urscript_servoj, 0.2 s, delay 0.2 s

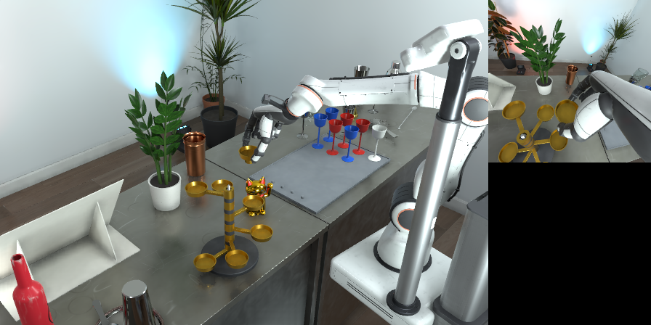R joints -31 -21 123 -35 46 59, 500 240 341, 13 39 -91, 94 -33 -1, 41, tips 21 25 177, 21 110 178, 9 64 89, -15 60 80, -31 60 72. Torso joints 585. Base. Camera -532 1072 1115, 67 -52 -53, -61 -79 0
servoj([-0.5427, -0.3630, 2.1442, -0.6121, 0.8030, 1.0370])
rq_move(179)
set_thumb([0.021, 0.025, 0.177])
set_index([0.021, 0.110, 0.178])
set_middle([0.009, 0.064, 0.089])
set_ring([-0.015, 0.060, 0.080])
set_little([-0.031, 0.060, 0.072])
set_torso([0.585])
set_base([0.000, 0.000, 0.0000])

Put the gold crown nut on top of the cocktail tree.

servoj([-0.8476, -0.2487, 2.0439, -0.9222, 1.0169, 1.4351])
rq_move(207)
set_thumb([0.022, 0.037, 0.175])
set_index([0.023, 0.098, 0.176])
set_ring([-0.015, 0.061, 0.079])
